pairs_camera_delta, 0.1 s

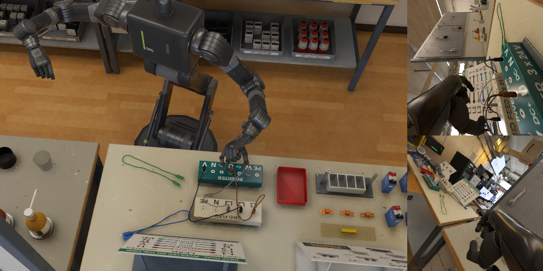R -634 -240 1867, 21 79 58, 46 44 -77, 10, tips 18 29 106, 17 65 108, 6 43 74, -10 40 66, -22 39 60. L 122 127 1776, 0 100 1, 94 0 34, 41, tips 15 -8 118, 15 -85 118, 6 -43 74, -10 -41 66, -22 -39 59. Base. Camera 1716, 1 -53 -85

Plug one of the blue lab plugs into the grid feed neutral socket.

R: position x=+0 y=+0 z=+0 rotation rx=+0.0 ry=+0.1 rz=+0.0 thumb thumb_x=+0 thumb_y=+0 thumb_z=+0 index index_x=+0 index_y=+0 index_z=+0 middle middle_x=+0 middle_y=+0 middle_z=+0 ring ring_x=+0 ring_y=+0 ring_z=-1 little little_x=+0 little_y=+0 little_z=+0 | L: position x=-28 y=+11 z=-10 rotation rx=+5.2 ry=-8.7 rz=-2.4 grip=-1 thumb thumb_x=+0 thumb_y=+0 thumb_z=+0 index index_x=+0 index_y=+1 index_z=+0 middle middle_x=+0 middle_y=+0 middle_z=+0 ring ring_x=+0 ring_y=+0 ring_z=+0 little little_x=+0 little_y=+0 little_z=+0 | base forward=+0 left=+0 turn_left=+0.0
